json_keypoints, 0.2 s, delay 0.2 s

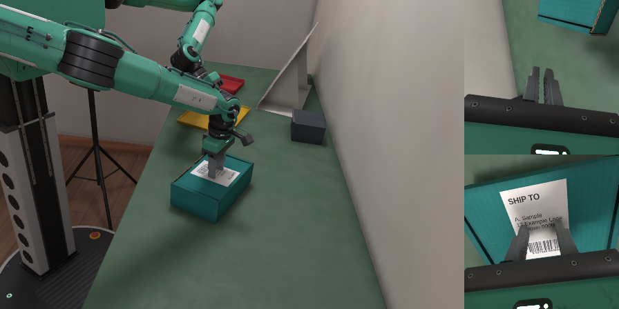R 566 162 90, -1 0 -100, 9 -100 0, 40. L 471 328 181, 74 6 -66, -66 -6 -75, 8. Base. Camera 1031 -610 731, -40 74 -54, 84 54 11
{"right": {"points": [566.3, 162.5, 209.9, 562.8, 192.1, 90.0, 568.4, 132.8, 89.9]}, "left": {"points": [381.5, 320.7, 260.7, 461.7, 327.4, 170.6, 480.2, 329.1, 191.5]}, "base": [0.0, 0.0, 0.000]}

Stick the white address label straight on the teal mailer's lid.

{"right": {"points": [544.5, 160.7, 220.7, 540.1, 190.3, 100.8, 545.7, 131.0, 100.7]}, "left": {"points": [384.3, 321.7, 259.5, 463.6, 328.3, 168.6, 482.9, 330.1, 190.1]}, "base": [0.0, 0.1, 0.000]}
